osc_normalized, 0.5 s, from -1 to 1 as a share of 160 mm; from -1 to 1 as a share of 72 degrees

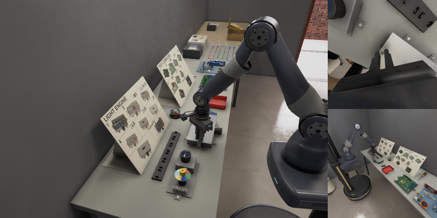R 453 -159 61, 1 0 -100, 63 -78 0, 15. Base. Camera 508 721 771, 11 -84 -53, -99 -11 -2

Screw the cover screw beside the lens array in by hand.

[0.001, -0.004, 0.001, -0.004, -0.003, 0.821, 0.74, 0.000, 0.000, 0.000]
